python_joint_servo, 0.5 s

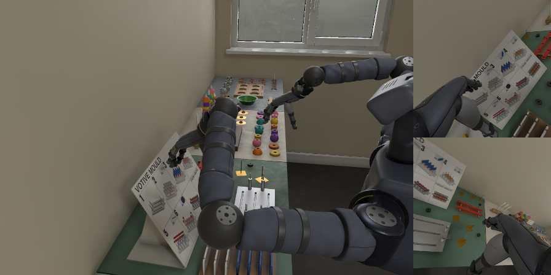R joints -6 127 21 117 104 -54 43, 483 -310 287, 0 0 -100, 100 0 0, 96, tips 15 -12 123, 21 106 124, 4 106 125, -13 107 122, -28 104 102. L joints 101 41 -69 102 72 -97 56, 562 168 303, 0 0 -100, -100 0 0, 96, tips 15 12 123, 21 -106 124, 4 -106 125, -13 -107 122, -28 -104 102. Torso joints 603. Base. Camera 42 937 813, 48 -78 -41, -85 -52 -1
right.servo_j([-0.112, 2.222, 0.360, 2.039, 1.814, -0.938, 0.749])
right.gripper.move(0.096)
right.move_thumb(0.015, -0.012, 0.123)
right.move_index(0.021, 0.106, 0.124)
right.move_middle(0.004, 0.106, 0.125)
right.move_ring(-0.013, 0.107, 0.122)
right.move_little(-0.028, 0.104, 0.102)
left.servo_j([1.762, 0.716, -1.205, 1.772, 1.250, -1.689, 0.974])
left.gripper.move(0.096)
left.move_thumb(0.015, 0.012, 0.123)
left.move_index(0.021, -0.106, 0.124)
left.move_middle(0.004, -0.106, 0.125)
left.move_ring(-0.013, -0.107, 0.122)
left.move_little(-0.028, -0.104, 0.102)
torso.move(0.603)
base.move(0.000, 0.000, 0.000)

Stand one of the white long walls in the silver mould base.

right.gripper.move(0.074)
right.move_index(0.016, 0.106, 0.124)
right.move_middle(0.006, 0.046, 0.087)
right.move_ring(-0.011, 0.041, 0.089)
right.move_little(-0.022, 0.050, 0.099)
